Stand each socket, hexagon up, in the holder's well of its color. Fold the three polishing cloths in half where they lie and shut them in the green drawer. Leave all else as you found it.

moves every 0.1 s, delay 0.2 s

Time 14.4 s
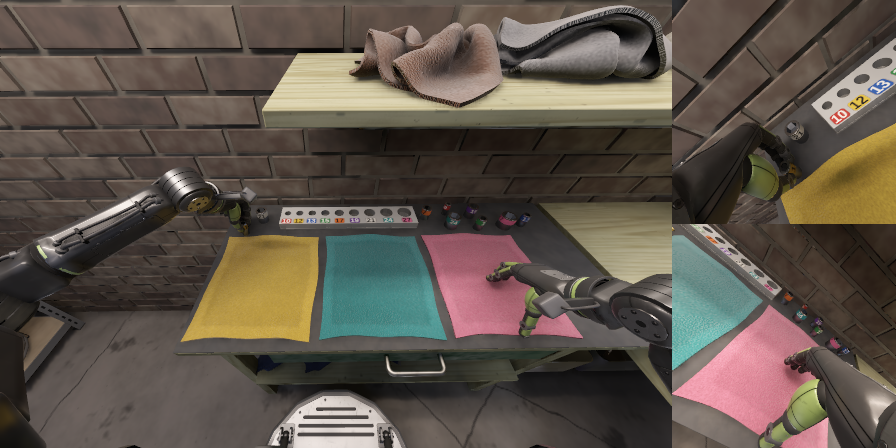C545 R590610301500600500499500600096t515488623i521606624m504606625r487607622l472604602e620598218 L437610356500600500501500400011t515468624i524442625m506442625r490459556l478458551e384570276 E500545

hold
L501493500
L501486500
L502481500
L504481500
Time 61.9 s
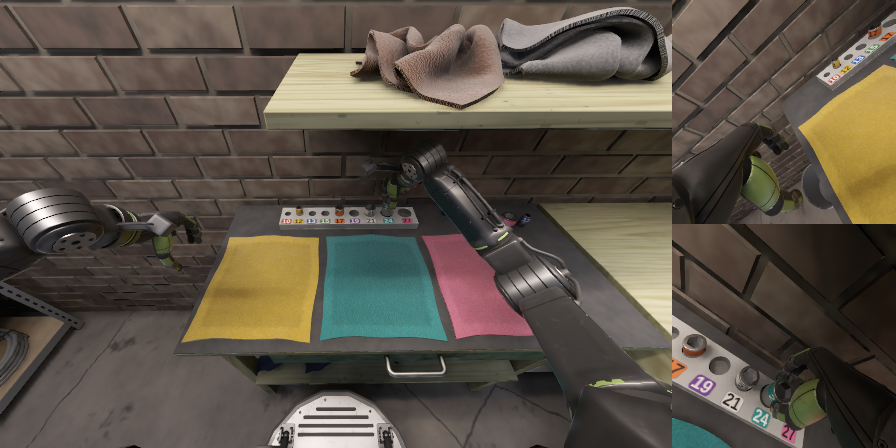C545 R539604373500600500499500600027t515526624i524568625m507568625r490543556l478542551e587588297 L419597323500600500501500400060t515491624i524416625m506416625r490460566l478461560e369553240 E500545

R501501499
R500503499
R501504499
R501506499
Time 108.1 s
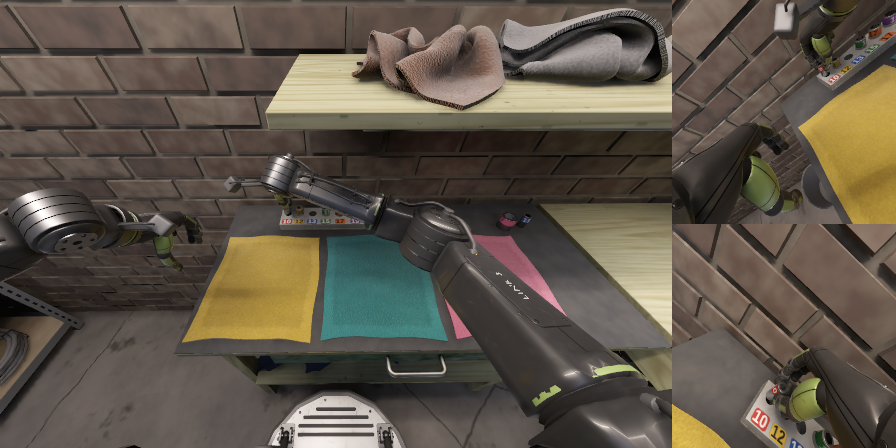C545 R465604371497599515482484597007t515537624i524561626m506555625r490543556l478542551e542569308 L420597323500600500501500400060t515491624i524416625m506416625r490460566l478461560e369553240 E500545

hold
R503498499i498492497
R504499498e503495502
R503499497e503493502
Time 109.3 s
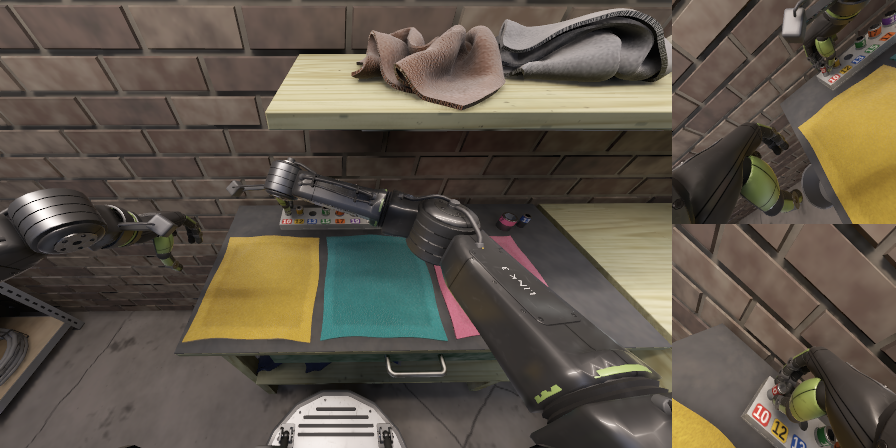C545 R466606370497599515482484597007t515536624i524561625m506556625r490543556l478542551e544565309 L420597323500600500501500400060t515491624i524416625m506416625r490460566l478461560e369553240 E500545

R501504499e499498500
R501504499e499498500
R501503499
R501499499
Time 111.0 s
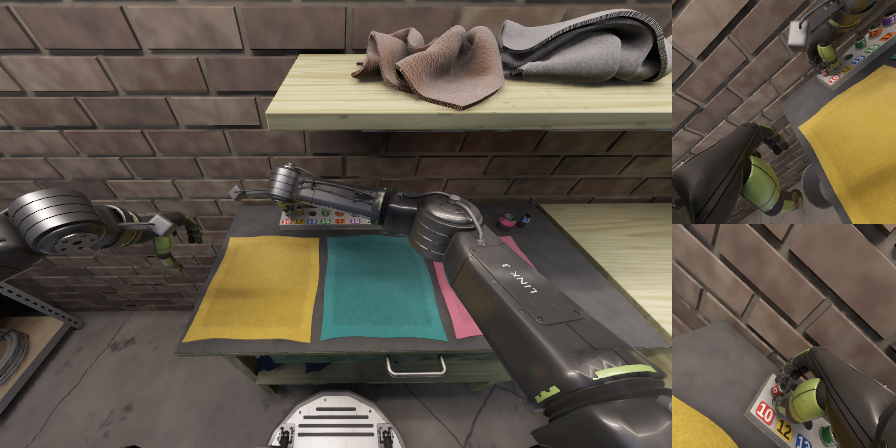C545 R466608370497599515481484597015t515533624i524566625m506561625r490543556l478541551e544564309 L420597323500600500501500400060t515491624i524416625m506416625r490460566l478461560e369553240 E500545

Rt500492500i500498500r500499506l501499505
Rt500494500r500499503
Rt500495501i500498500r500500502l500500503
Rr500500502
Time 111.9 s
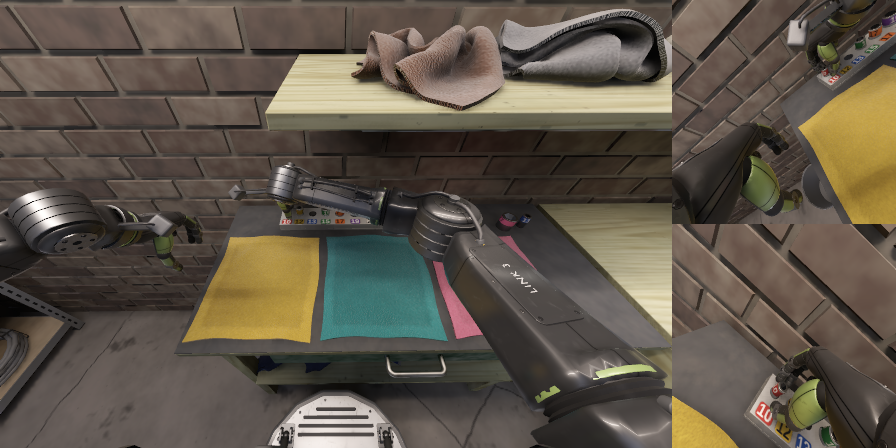C545 R466608370497599515481485597026t515525624i524566625m506566625r490540565l478539559e544564310 L420597323500600500501500400060t515491624i524416625m506416625r490460566l478461560e369553240 E500545

R514484497t500489500
R521489496
R524492496
R526494496
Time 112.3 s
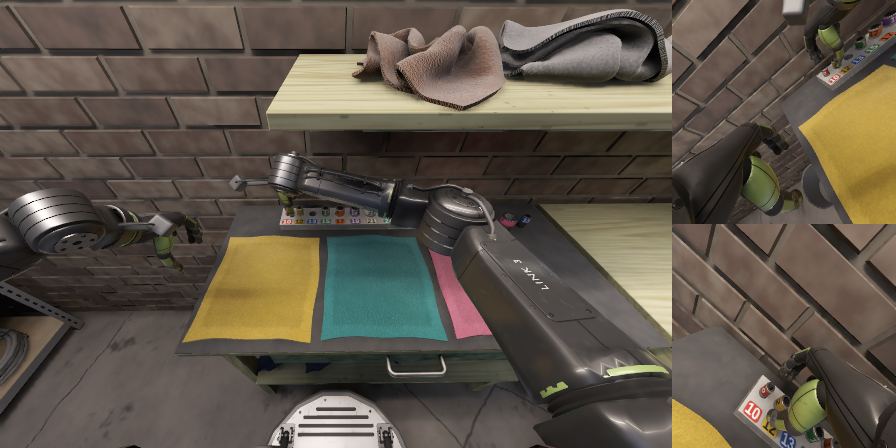C545 R469602370497599515481484597051t515514625i524580626m506580625r490540566l478539559e548561310 L420597323500600500501500400060t515491624i524416625m506416625r490460566l478461560e369553240 E500545

R527496497499501500500
R528498498e523498500
R529499498499501500500e524498499
R530499498499501500500e524499498
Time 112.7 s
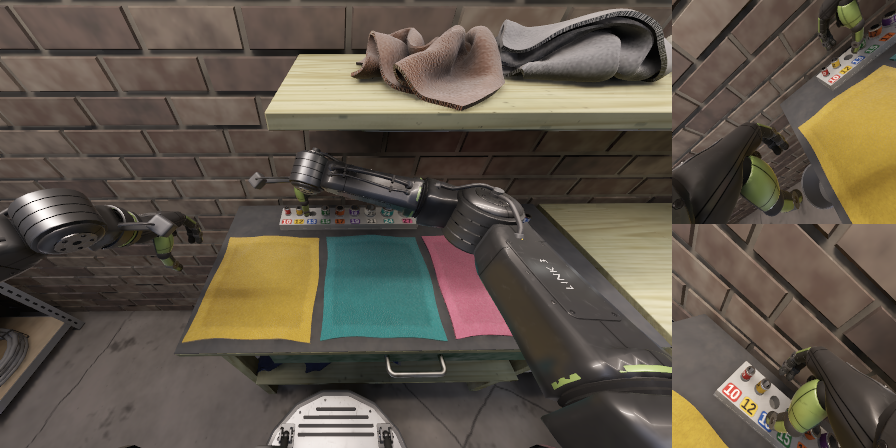C545 R480600369497599515482485597054t515512625i524581625m506581625r490540566l478539559e558561311 L420597323500600500501500400060t515491624i524416625m506416625r490460566l478461560e369553240 E500545

R531499498499501500500
R532499498499501500500
R533499498499501500500
R534499498499501500500
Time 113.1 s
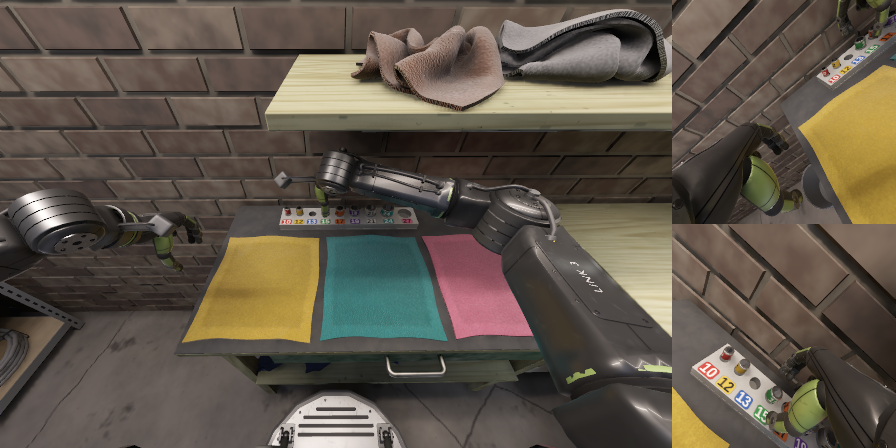C545 R493600368497599514484486598054t515512625i524581625m506581625r490540566l478539559e570561310 L420597323500600500501500400060t515491624i524416625m506416625r490460566l478461560e369553240 E500545

R535499498498501499500
R535499498498502499500e527495491
R536499498
R537498498499501500500
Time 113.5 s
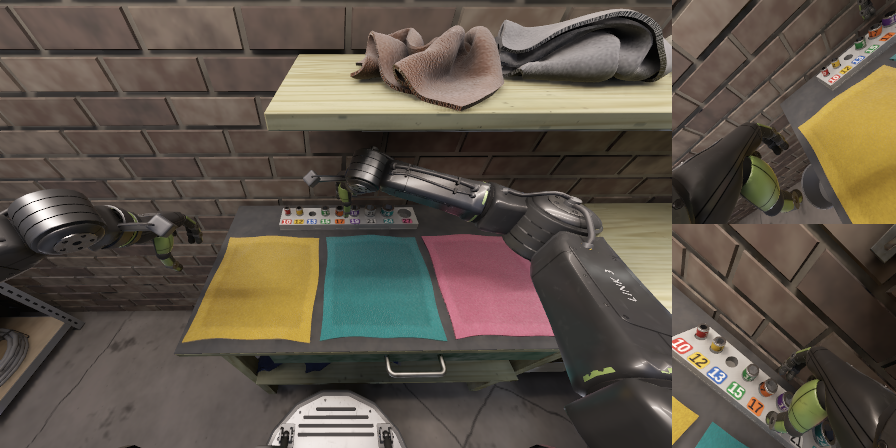C545 R510600368498599512486488598054t515512625i524581625m506581625r490540566l478539559e585560306 L419597323500600500501500400060t515491624i524416625m506416625r490460566l478461560e369553240 E500545

R539499498499501500500
R539499498499502500500
R539499498
R539499498498501500500
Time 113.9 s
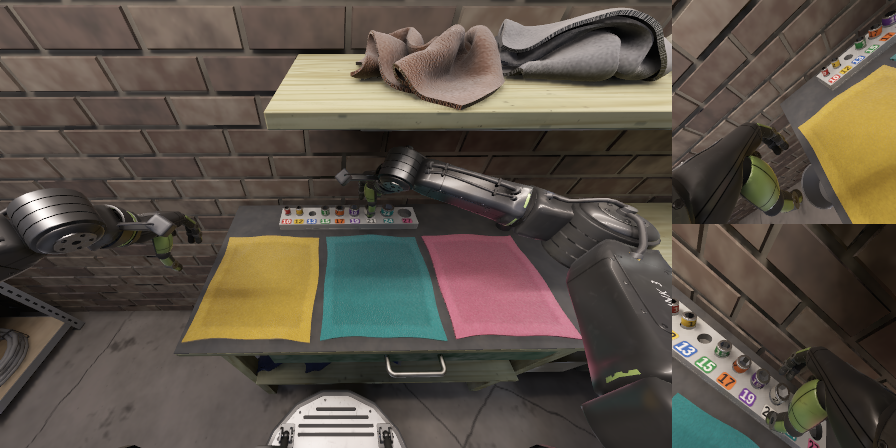C545 R524600368499599511487489599054t515512625i524581625m506581625r490540566l478539559e595560302 L419597323500600500501500400060t515491624i524416625m506416625r490460566l478461560e369553240 E500545

R539499498498502500500e525495482
R540499498
R540498498499501500500
R540499497498501500500
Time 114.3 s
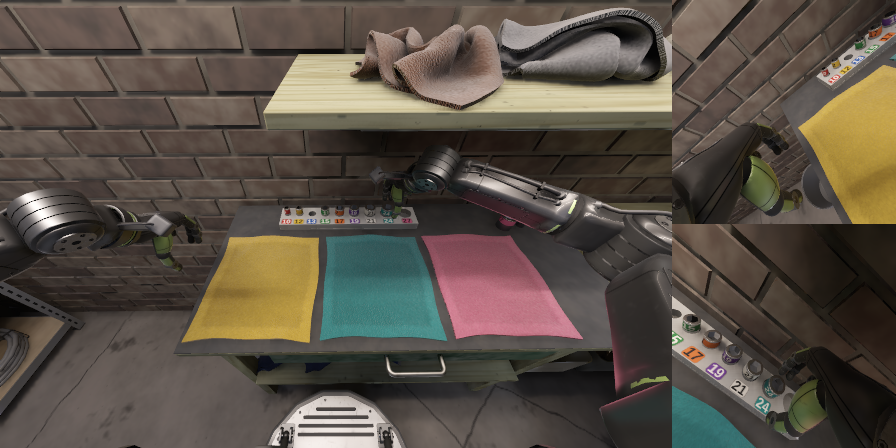C545 R543600367499600509490491599054t515512625i524581625m506581625r490540566l478539559e608559292 L419597323500600500501500400060t515491624i524416625m506416625r490460566l478461560e368553240 E500545

R540499498499502500500
R539499498499502500500
R538499498
R537499498499501500500
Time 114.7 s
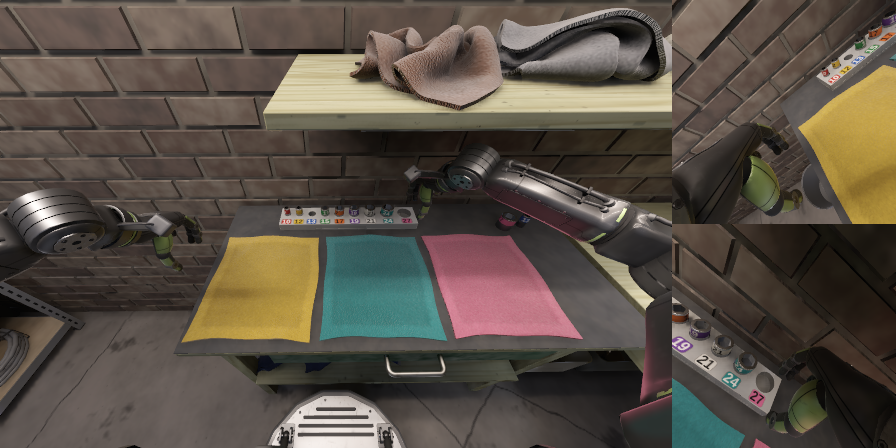C545 R558600367499600507492493599054t515512625i524581625m506581625r490540566l478539559e615559286 L419597323500600500501500400060t515491624i524416625m506416625r490460566l478461560e368553240 E500545

R537499498499502500500
R536499498e511494485
R535499498499501500500
R534498498499501500500
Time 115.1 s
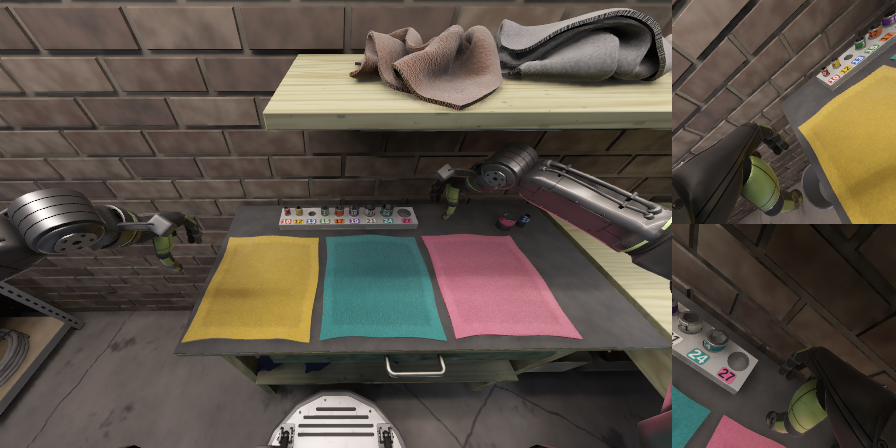C545 R574600366499600505494495600054t515512625i524581625m506581625r490540566l478539559e621559278 L419597323500600500501500400060t515491624i524416625m506416625r490460566l478461560e368553240 E500545

R533499498499501500500
R533499498499502500500
R531499498
R530499499499501499500
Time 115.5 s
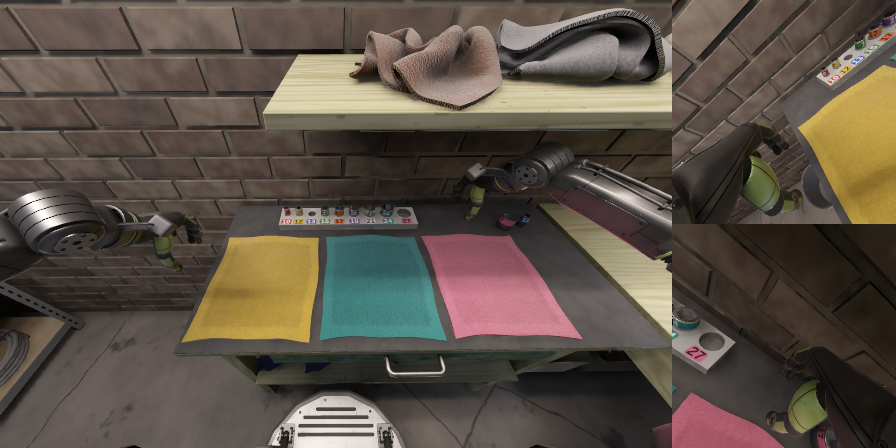C545 R589600366499600503496497600054t515512625i524581625m506581625r490540566l478539559e625557272 L419597323500600500501500400060t515491624i524416625m506416625r490460566l478461560e368553240 E500545

R529499499
R528499498499501500500
R527499498
R526498498499501500500
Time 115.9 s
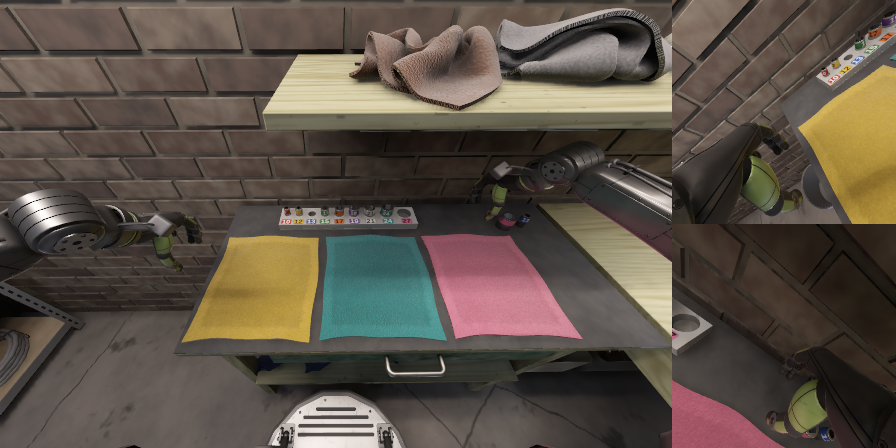C545 R603600366500600502497498600054t515512625i524581625m506581625r490540566l478539559e627557268 L419597323500600500501500400060t515491624i524416625m506416625r490460566l478461560e368553240 E500545

R526498499
R525499499500501500500
R524501500500501500500
R524503501
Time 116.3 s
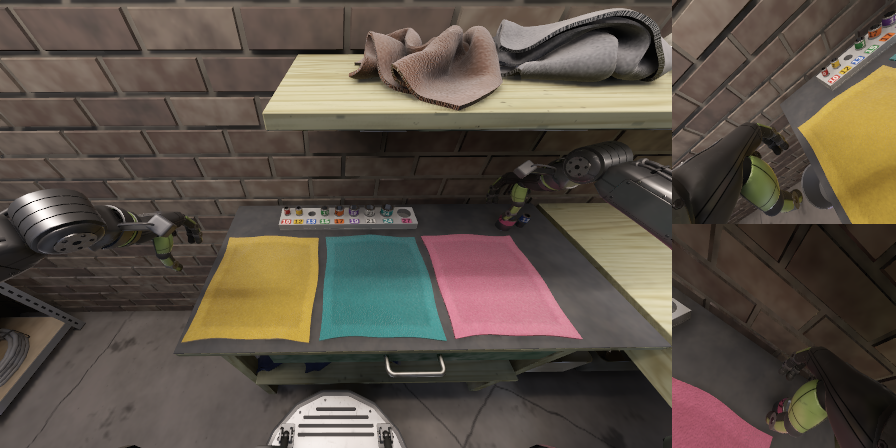C545 R614600365500600500499500600054t515512625i524581625m506581625r490540566l478539559e628557266 L419597323500600500501500400060t515491624i524416625m506416625r490460566l478461560e368553240 E500545

R523504501
R516503501
R507501500
hold
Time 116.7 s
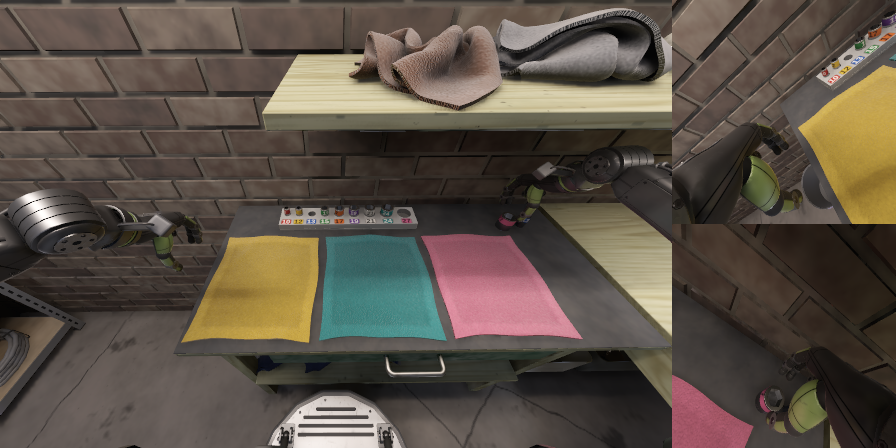C545 R624602366500600500499500600054t515512625i524581625m506581625r490540566l478539559e628558266 L419597323500600500501500400060t515491624i524416625m506416625r490460566l478461560e368553240 E500545

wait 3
R499498500
hold
hold
R499499499
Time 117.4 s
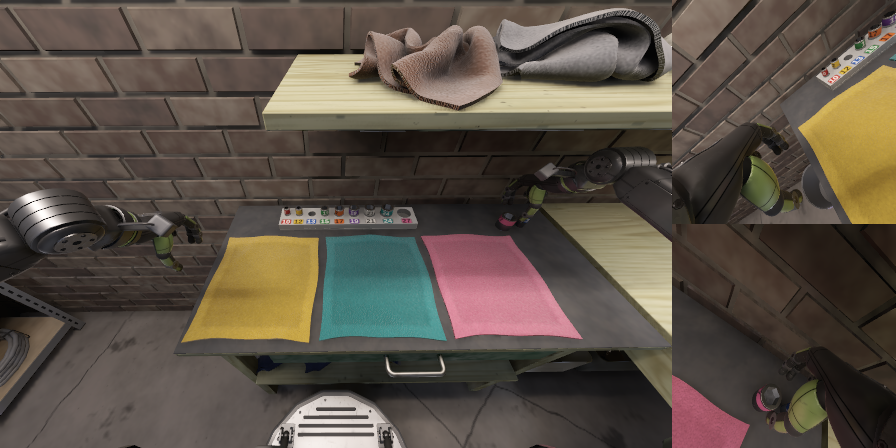C545 R625602366500600500499500600054t515512625i524581625m506581625r490540566l478539559e628558266 L419597323500600500501500400060t515491624i524416625m506416625r490460566l478461560e368553240 E500545

R499502498e501497499
R499506497
R499508497
R499510498
R500511499
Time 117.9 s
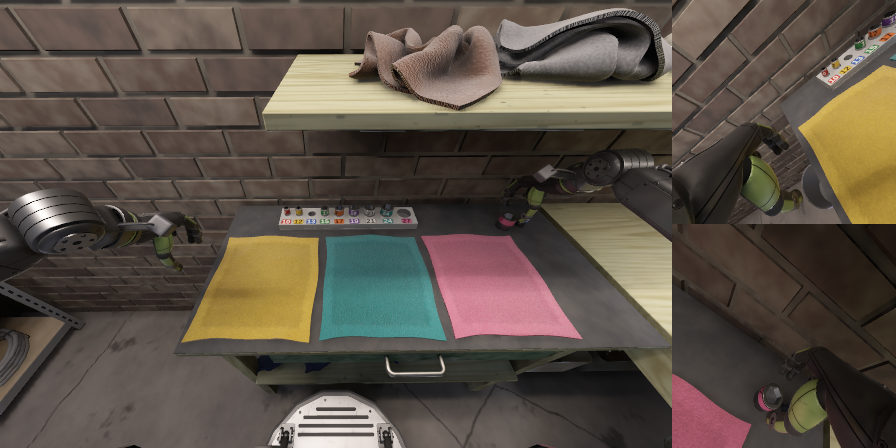C545 R625603366500600500499500600054t515512625i524581625m506581625r490540566l478539559e628557266 L419597323500600500501500400060t515491624i524416625m506416625r490460566l478461560e368553240 E500545

R500510499
R500509499
R500508499
hold
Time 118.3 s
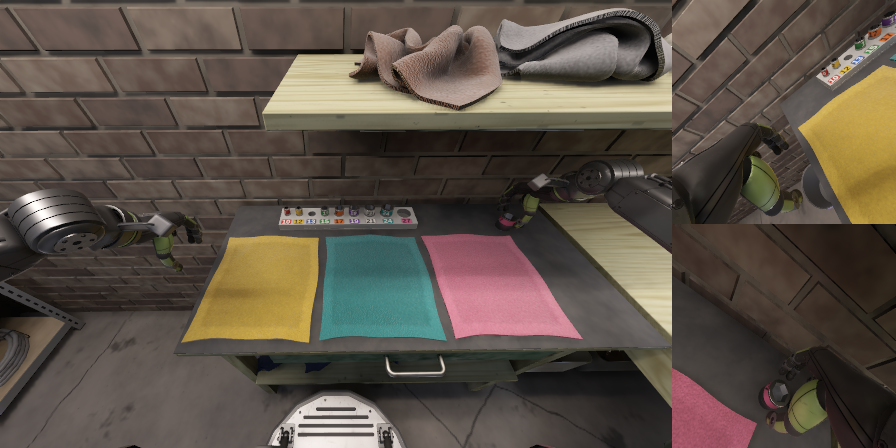C545 R625608365500600500499500600054t515512625i524581625m506581625r490540566l478539559e629559265 L419597323500600500501500400060t515491624i524416625m506416625r490460566l478461560e368553240 E500545

hold
hold
Rt500506500i500495500m500495500
hold
Rt500506500i500495500m500495500
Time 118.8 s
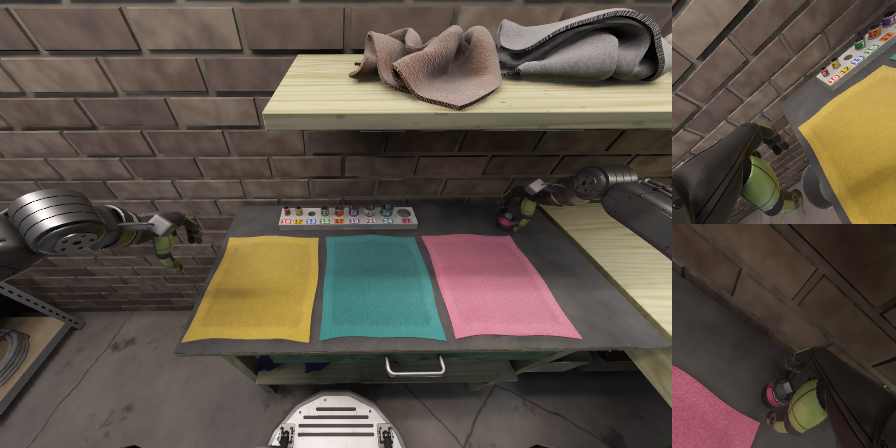C545 R625610365500600500499500600054t515512625i524581625m506581625r490540566l478539559e628560265 L419597323500600500501500400060t515491624i524416625m506416625r490460566l478461560e368553240 E500545

Rt500505500i500495500m500495500
Rt500504500i500495500m500495500
Rt500504500i500495500m500495500
Rt500505500i500495500m500495500
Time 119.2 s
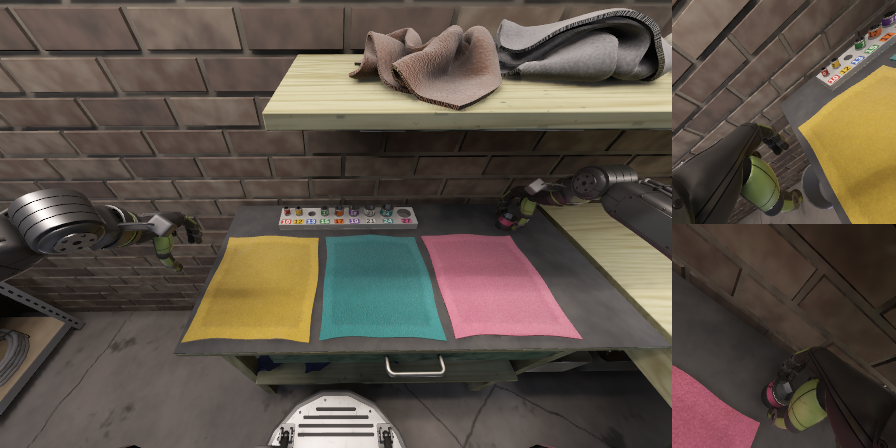C545 R625610365500600500499500600040t515519625i524574626m506574625r490540566l478539559e628560265 L419597323500600500501500400060t515491624i524416625m506416625r490460566l478461560e368553240 E500545

Rt500505500i500495500m500495500
Rt500502500i500499500m500499500
Rt501509498i499496499m500496498r500500499
Rt501517496i499493498m500493497r500500497l501500497
Rt502521494i499490497m499490496
Rr500500497
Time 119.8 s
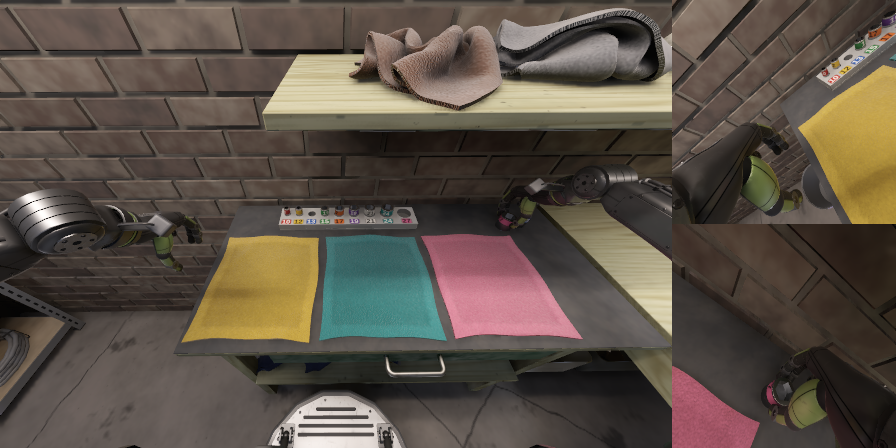C545 R625610365500600500499500600034t515522625i524570626m506570626r490540566l478539559e629559265 L419597323500600500501500400060t515491624i524416625m506416625r490460566l478461560e368553240 E500545

Rt501521494i499489498m499489497r500500497l501500498
Rl500500498
Rr500500497l500500498
Rr500500497l500500498
